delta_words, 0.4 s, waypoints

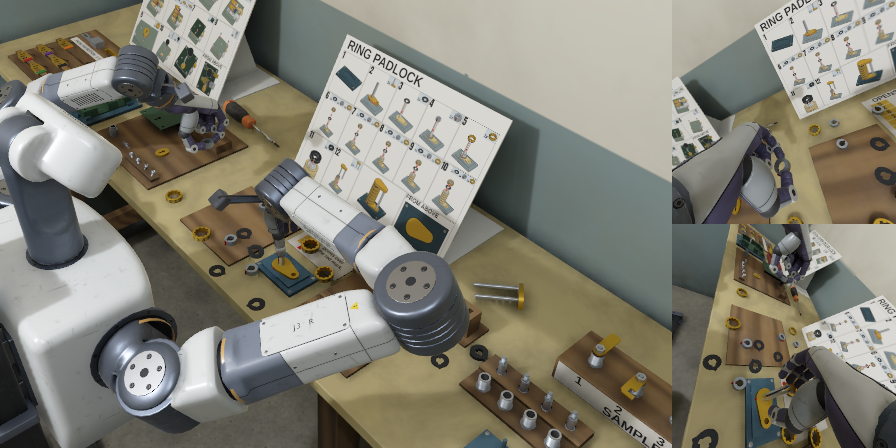R -87 875 1003, 2 100 3, -11 -3 99, 40, tips 15 19 124, 21 74 125, 4 75 125, -13 75 122, -27 77 109. L -235 833 1223, 12 99 -10, -64 0 -77, 9, tips 18 -30 107, 18 -63 108, 6 -45 63, -10 -43 56, -22 -42 51. Base. Camera 952, 1 64 77, 100 -1 0

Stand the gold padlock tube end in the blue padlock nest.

R up 44 open 1t500500500i500500500m500500500r500500500l500500500 L right 0 close 9t500497498i501506497m500500500r500500500l501501500 B500500500
